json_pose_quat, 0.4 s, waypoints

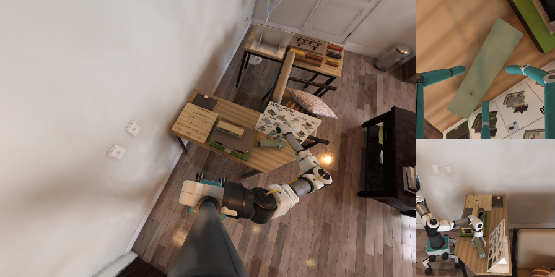R 548 -473 67, 0 0 -100, 99 15 0, 86, tips 0 -50 199, 43 25 199, -43 25 199. Base. Camera 30 0 1213, 35 8 -93, 20 -98 -1
{"arm": {"position": [0.548, -0.473, 0.067], "rotation": [0.000, -0.653, -0.758, -0.001], "gripper": 0.086, "thumb": [0.000, -0.050, 0.199], "index": [0.043, 0.025, 0.199], "middle": [-0.043, 0.025, 0.199]}, "base": [0.000, 0.000, 0.000]}

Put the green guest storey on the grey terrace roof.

{"arm": {"position": [0.550, -0.474, 0.050], "gripper": 0.087, "middle": [-0.042, 0.024, 0.199]}}
